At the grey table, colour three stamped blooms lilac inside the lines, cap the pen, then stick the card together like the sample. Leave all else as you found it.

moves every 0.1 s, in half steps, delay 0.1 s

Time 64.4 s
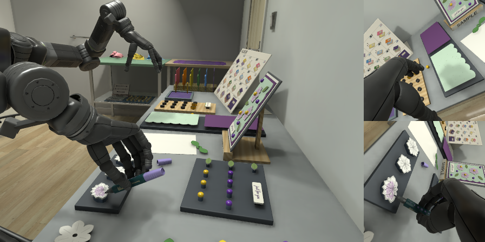C519 R477563355544589488528499596010t515536623i521561625m504562625r487561622l472559609e392513288 L464533496500600500400500507096t515512623i521394624m504394625r487393622l472396602e395528545

R490498511e500496500
R494498511e505496503
R499498511
R496498512
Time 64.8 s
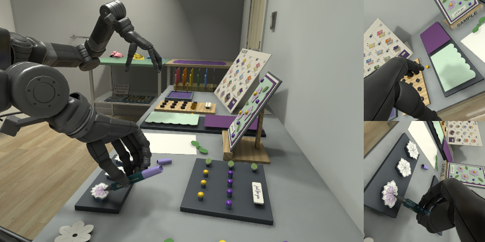C519 R476563358544589488529499596011t515536623i521561625m504562625r487561622l472559609e393512288 L464533496500600500400500507096t515512623i521394624m504394625r487393622l472396602e395528545

R494498512r500499500
R495498513
R496498512
R492498507
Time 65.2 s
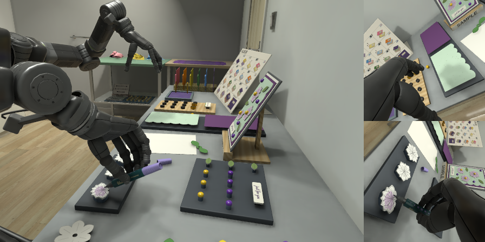C519 R475563360544589488528499596011t515536623i521561625m504562625r487562622l472559609e394512289 L464533496500600500400500507096t515512623i521394624m504394625r487393622l472396602e395528545

R488498505
R488498510
R489498508
R492498498
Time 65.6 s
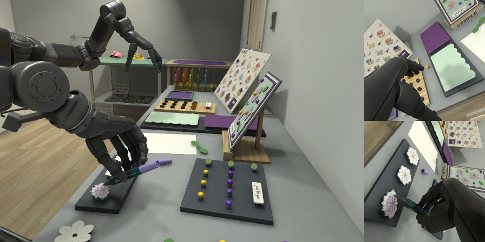C519 R473563362544589488528499596011t515536623i521561625m504562625r487562622l472559609e394512289 L464533496500600500400500507096t515512623i521394624m504394625r487393622l472396602e395528545

R492498489
R488498489
R487498491
R492498489
